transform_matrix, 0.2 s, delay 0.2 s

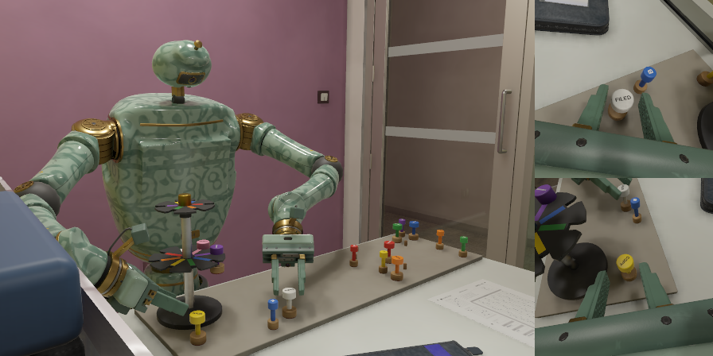R 628 -263 102, 0 81 -59, 100 0 0, 40. L 648 -20 71, 64 -49 -60, -61 -79 0, 40. Base. Camera 1327 -560 458, -80 58 -18, 59 81 -1
right matrix: 0.000 1.000 -0.002 0.628 0.588 0.002 0.809 -0.263 0.809 -0.001 -0.588 0.102; gripper: 0.040
left matrix: 0.472 -0.608 0.638 0.648 -0.362 -0.794 -0.488 -0.020 0.804 0.000 -0.595 0.071; gripper: 0.040
base: 0.000 0.000 0.000

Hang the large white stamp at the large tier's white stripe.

right matrix: 0.000 1.000 -0.002 0.627 0.588 0.002 0.809 -0.263 0.809 -0.001 -0.588 0.102
left matrix: 0.472 -0.607 0.639 0.648 -0.361 -0.795 -0.488 -0.019 0.804 0.000 -0.594 0.071; gripper: 0.024
